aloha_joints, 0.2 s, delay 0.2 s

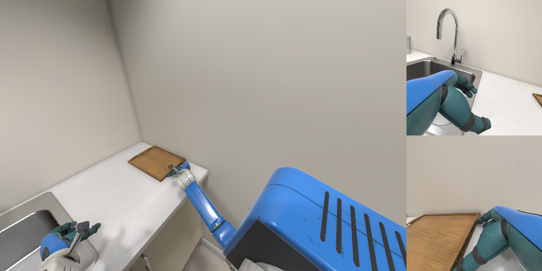R joints 12 12 11 93 -19 -49 99, 669 -408 923, 81 16 -56, 20 -98 1, 72, tips 15 -12 123, 16 106 123, 6 43 75. L joints 36 33 -53 126 -8 -89 132, 554 15 1035, 58 -56 -59, -71 -71 -2, 59, tips 15 -10 125, 21 -84 126, 4 -84 125. Torso joints 676. Base. Head -46 29. Camera 116 -67 1494, 61 -63 -48, -72 -70 0
[0.629, 0.569, -0.929, 2.191, -0.147, -1.560, 2.307, 0.62, 0.015, -0.010, 0.125, 0.021, -0.084, 0.126, 0.004, -0.084, 0.125, 0.205, 0.217, 0.190, 1.629, -0.324, -0.851, 1.720, 0.75, 0.015, -0.012, 0.123, 0.016, 0.106, 0.123, 0.006, 0.043, 0.075, 0.676, 0.000, 0.000, 0.000, -0.800, 0.499]

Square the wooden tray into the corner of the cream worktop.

[0.581, 0.666, -0.811, 2.274, -0.096, -1.671, 2.317, 0.62, 0.016, -0.009, 0.125, 0.021, -0.084, 0.126, 0.004, -0.084, 0.125, 0.444, 0.206, 0.193, 1.308, -0.433, -0.778, 1.800, 0.72, 0.017, -0.011, 0.124, 0.016, 0.107, 0.124, 0.006, 0.044, 0.075, 0.676, 0.000, 0.000, 0.000, -0.799, 0.499]
